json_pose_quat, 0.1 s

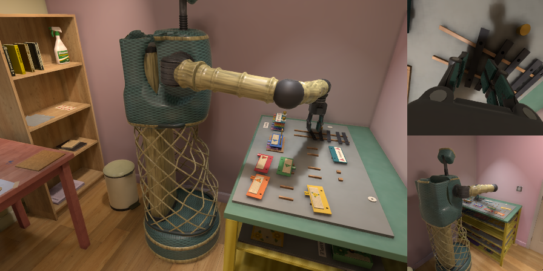R 780 70 65, 0 0 -100, 100 7 0, 40. Base. Camera 470 -1342 632, -20 88 -43, 97 23 0
{"arm": {"position": [0.780, 0.070, 0.065], "rotation": [0.001, -0.681, -0.733, -0.002], "gripper": 0.040}, "base": [0.000, 0.000, 0.000]}

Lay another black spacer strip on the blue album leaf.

{"arm": {"position": [0.780, 0.071, 0.062], "rotation": [0.001, -0.677, -0.736, -0.002], "gripper": 0.026}}
